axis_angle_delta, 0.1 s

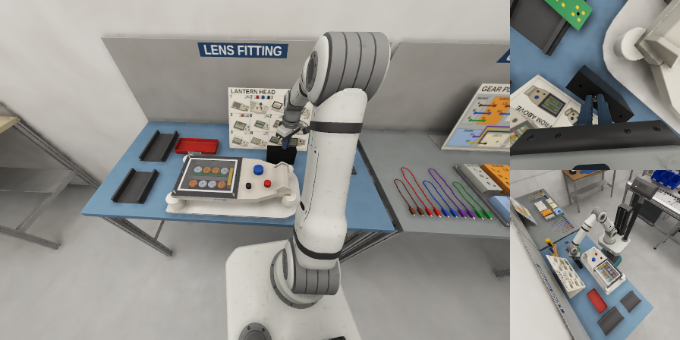R 563 -86 93, 1 1 -100, -56 83 0, 8. Base. Head -8 51. Camera -1 139 641, 62 -9 -78, -14 -99 0

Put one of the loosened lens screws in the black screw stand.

position: 0.0 0.0 0.0; gripper: 2.2
base: 0.0 0.0 0.0
